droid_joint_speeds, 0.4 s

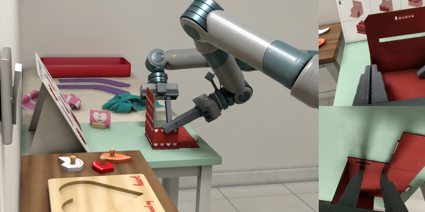R joints 90 16 -94 58 -55 85 -89, 680 -16 22, -34 43 -84, -78 -62 0, 38. L joints 115 -2 -128 118 67 -100 155, 611 93 68, 71 53 -47, 60 -80 1, 2. Torso joints 526. Base. Camera -67 1556 538, 42 -87 -24, -90 -44 3

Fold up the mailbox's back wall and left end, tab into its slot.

[0.21, 0.57, -0.11, 1.11, -0.36, -0.67, 0.35, 0.70, 0.01, -0.04, 0.06, 0.04, 0.06, -0.05, 0.05, 1.00, -0.002, 0.000, 0.000, -0.002]
